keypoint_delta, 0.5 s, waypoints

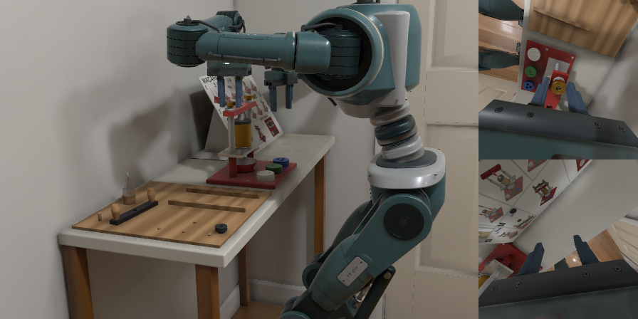R 131 304 1795, 0 100 0, 76 0 65, 59. L -31 232 1457, 0 100 -1, -96 0 29, 34. Base. Camera 455, -1 26 97, 100 3 0

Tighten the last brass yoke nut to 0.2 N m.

R500499500501500499499501500 L499500500515500445486500554 B500500500
